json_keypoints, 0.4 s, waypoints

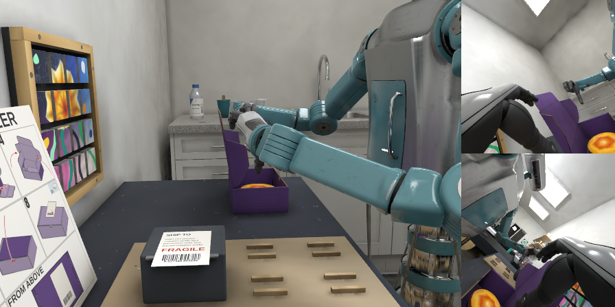R 432 -238 176, -2 78 -63, -6 63 77, 84, tips 16 -3 124, 21 96 125, 4 96 126. L 449 39 182, 16 -80 -58, -37 50 -78, 96, tips 15 12 123, 21 -105 124, 4 -106 125. Base. Camera 468 878 322, 2 -98 -18, -100 -2 -2
{"right": {"points": [434.4, -330.8, 251.4, 434.7, -270.5, 135.3, 428.4, -205.1, 215.9], "thumb": [15.7, -2.9, 124.4], "index": [21.2, 95.8, 125.3], "middle": [3.8, 96.4, 125.5]}, "left": {"points": [430.0, 134.0, 251.9, 427.5, 67.6, 136.4, 470.6, 9.5, 227.1], "thumb": [15.2, 11.9, 123.1], "index": [21.1, -105.4, 124.3], "middle": [4.0, -105.8, 125.3]}, "base": [0.0, 0.0, 0.000]}

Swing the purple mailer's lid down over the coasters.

{"right": {"points": [462.2, -386.5, 253.9, 452.6, -320.5, 141.6, 474.3, -260.2, 222.7], "thumb": [14.7, -2.2, 124.7], "index": [21.2, 95.9, 124.9], "middle": [3.8, 96.1, 124.8]}, "left": {"points": [430.3, 136.2, 250.4, 427.8, 69.6, 135.0, 471.7, 11.9, 225.5], "thumb": [15.4, 11.4, 123.3], "index": [21.9, -105.4, 124.3], "middle": [4.0, -105.4, 125.2]}, "base": [-0.2, -0.6, 0.000]}
